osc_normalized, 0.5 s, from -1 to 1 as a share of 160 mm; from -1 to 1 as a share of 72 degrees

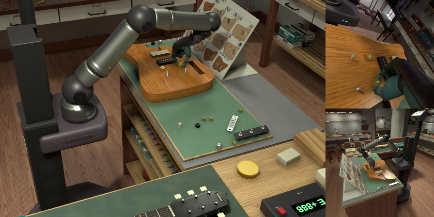R 537 116 929, -1 0 -100, -73 69 1, 7, tips 15 30 125, 16 62 125, 7 44 74, -10 40 66, -21 40 59. Base. Camera -184 -1321 1831, 33 74 -58, 92 -39 2

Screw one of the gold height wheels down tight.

[0.000, -0.003, -0.002, -0.005, -0.005, -0.391, 1.00, 0.000, 0.010, -0.008, 0.000, -0.011, -0.007, 0.000, 0.001, -0.023, 0.000, 0.000, -0.023, 0.009, 0.006, -0.025, 0.000, 0.000, 0.000]
